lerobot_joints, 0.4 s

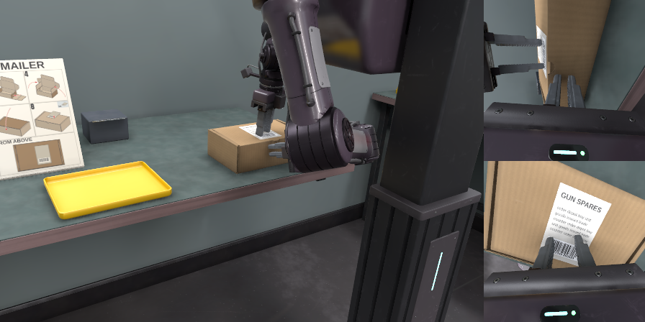R joints 76 18 -101 95 -72 -20 138, 425 -9 92, 10 5 -99, 47 -88 1, 32. L joints -26 0 -57 90 65 7 -88, 345 6 58, 94 14 -31, -31 -2 -95, 10. Torso joints 794. Base. Camera -514 631 447, 79 -48 -37, -50 -86 4
{"right_j1.pos": 76.3, "right_j2.pos": 17.8, "right_j3.pos": -100.6, "right_j4.pos": 95.4, "right_j5.pos": -72.1, "right_j6.pos": -19.6, "right_j7.pos": 137.8, "right_grip.pos": 29, "left_j1.pos": -25.7, "left_j2.pos": -0.5, "left_j3.pos": -57.1, "left_j4.pos": 89.9, "left_j5.pos": 65.2, "left_j6.pos": 7.4, "left_j7.pos": -88.4, "left_grip.pos": 9, "t1.pos": 794.0, "forward.pos": 0.0, "left.pos": 0.0, "turn_left.pos": 0.0}

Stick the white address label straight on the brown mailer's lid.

{"right_j1.pos": 75.8, "right_j2.pos": 18.7, "right_j3.pos": -102.0, "right_j4.pos": 100.5, "right_j5.pos": -72.2, "right_j6.pos": -21.0, "right_j7.pos": 142.1, "right_grip.pos": 29, "left_j1.pos": -25.6, "left_j2.pos": -0.5, "left_j3.pos": -57.0, "left_j4.pos": 89.9, "left_j5.pos": 65.1, "left_j6.pos": 7.3, "left_j7.pos": -88.5, "left_grip.pos": 9, "t1.pos": 793.7, "forward.pos": 0.0, "left.pos": 0.0, "turn_left.pos": 0.0}
